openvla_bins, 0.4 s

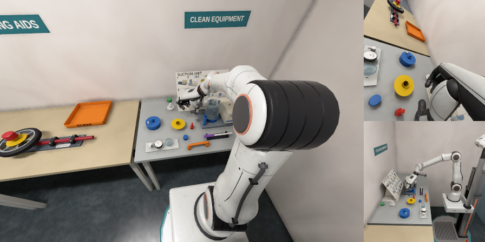R 40 -66 802, 5 60 80, -84 -40 36, 25, tips 24 34 155, 24 99 156, 9 62 105, -14 57 94, -30 56 84. Base. Camera 691, 0 -68 -74

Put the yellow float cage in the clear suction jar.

98 153 141 117 130 138 47 128 128 128 128 128 128 128 128 128 128 128 128 128 128 128 128 128 128
